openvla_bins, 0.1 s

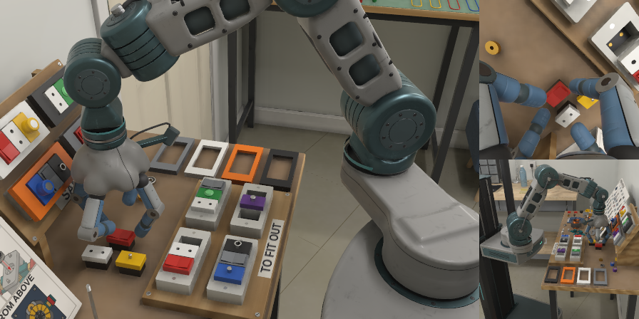R -187 101 802, 0 81 58, -27 56 -78, 48, tips 0 -33 129, 32 0 158, 0 34 127, -32 0 157. Base. Camera 1453, 0 -81 -58

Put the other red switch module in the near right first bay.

126 129 130 128 128 128 76 128 128 128 128 128 128 128 128 128 128 128 128 128 128 128
